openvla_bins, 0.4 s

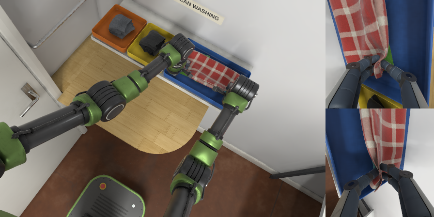R 297 -77 1025, 19 -31 93, 37 -86 -36, 0, tips 0 -10 146, 12 7 148, -12 8 148. L 95 -191 1076, 32 -6 94, -65 71 27, 0, tips 0 10 146, 12 -8 148, -12 -6 147. Base. Camera 1284, 11 -36 -93

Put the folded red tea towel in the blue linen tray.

128 128 128 128 128 128 0 128 128 128 128 128 128 128 128 128 127 124 129 128 128 128 0 128 128 128 128 128 128 128 128 128 128 128 128
